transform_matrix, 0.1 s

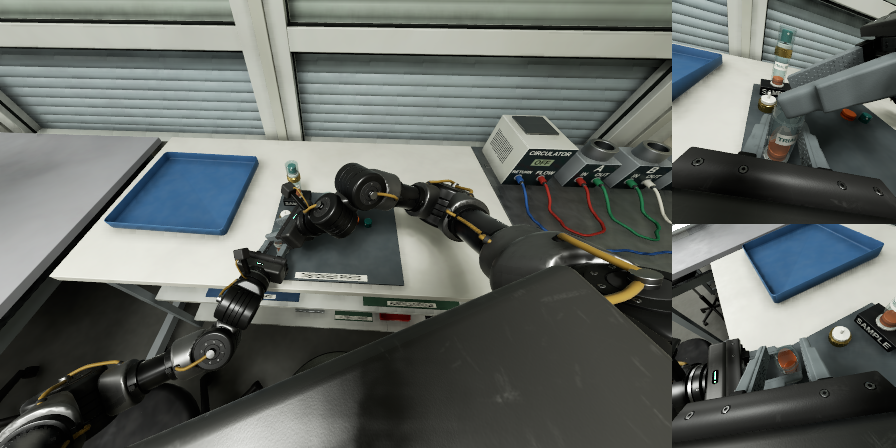R 496 3 915, 52 59 -61, 75 -66 0, 43. L 498 4 860, 81 -55 -21, -56 -83 0, 36. Head -20 53. Camera 119 -26 1390, 57 -21 -80, -35 -94 0
right matrix: 0.402 0.751 0.523 0.496 0.462 -0.660 0.592 0.003 0.790 0.003 -0.613 0.915; gripper: 0.043
left matrix: 0.172 -0.560 0.811 0.498 -0.112 -0.829 -0.548 0.004 0.979 0.004 -0.205 0.860; gripper: 0.036
head: -0.352 0.921

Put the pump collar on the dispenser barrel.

right matrix: 0.390 0.806 0.445 0.506 0.542 -0.592 0.597 0.002 0.744 0.009 -0.668 0.932; gripper: 0.048
left matrix: 0.176 -0.560 0.810 0.498 -0.111 -0.829 -0.549 0.004 0.978 0.006 -0.208 0.859; gripper: 0.001
head: -0.350 0.921
